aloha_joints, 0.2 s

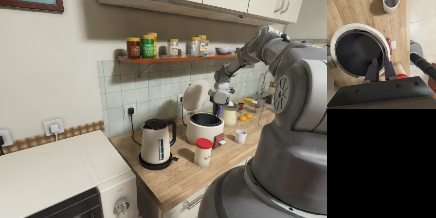R joints 8 73 26 56 -31 55 -117, 683 39 1120, 2 0 -100, -71 -71 -1, 20. Torso joints 442. Camera -262 211 1505, 92 14 -37, 16 -99 2
[0.139, 1.274, 0.452, 0.979, -0.535, 0.967, -2.039, 0.21, 0.442]

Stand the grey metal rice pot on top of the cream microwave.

[0.143, 1.304, 0.455, 0.945, -0.531, 0.991, -2.065, 0.21, 0.442]
